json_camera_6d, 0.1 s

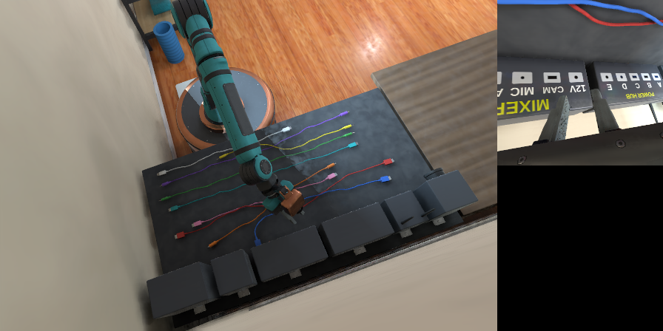R 163 172 1037, 63 70 34, 67 -71 23, 32. Camera 1133, -11 -38 -92
{"arm": {"position": [0.163, 0.172, 1.037], "rotation": [-0.399, -0.081, 0.914, 0.668, -0.708, 0.229], "gripper": 0.032}}

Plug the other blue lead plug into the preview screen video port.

{"arm": {"position": [0.221, 0.143, 1.039], "rotation": [-0.478, 0.027, 0.878, 0.484, -0.826, 0.289], "gripper": 0.032}}
